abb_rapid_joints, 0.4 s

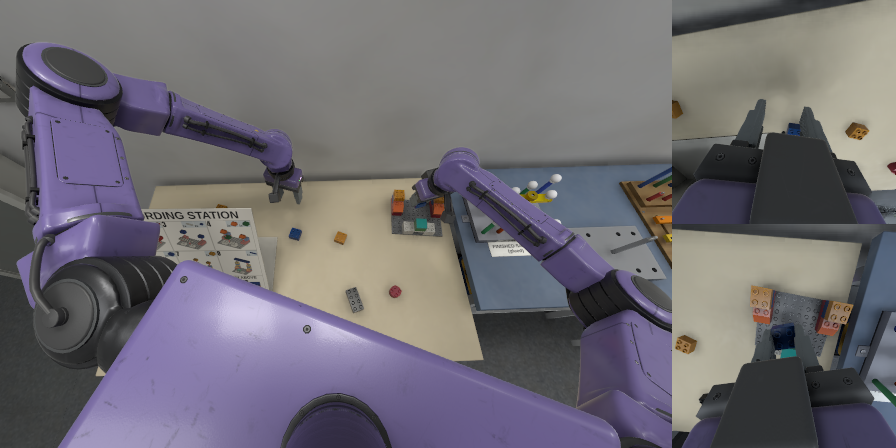R joints 61 29 102 85 -95 -85 43, 561 -76 110, 19 15 -97, 60 -80 0, 30. L joints 110 48 30 104 -71 -52 64, 454 300 81, 0 0 -100, 6 -100 0, 51. Torso joints 823. Base. Head 20 64. Camera 108 21 758, 41 15 -90, 34 -94 0
T_ROB_R: MoveAbsJ [60.9,29.1,101.8,85.2,-94.7,-84.8,43.1], vmax, fine, tool0;
T_ROB_R: g_MoveTo 30.3;
T_ROB_L: MoveAbsJ [110.4,48.1,30.5,104.1,-71.0,-52.0,63.8], vmax, fine, tool0;
T_ROB_L: g_MoveTo 50.5;
Set_torso [823.3];
Set_base [0.0,0.0,0.0];
Set_head [20.1,64.3];

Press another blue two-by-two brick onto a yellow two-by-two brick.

T_ROB_R: MoveAbsJ [62.5,27.8,103.7,71.9,-96.1,-82.9,51.2], vmax, fine, tool0;
T_ROB_R: g_MoveTo 20.3;
T_ROB_L: MoveAbsJ [110.3,48.0,30.5,104.0,-71.1,-51.9,63.7], vmax, fine, tool0;
Set_torso [824.2];
Set_base [0.1,0.0,0.0];
Set_head [20.0,64.3];
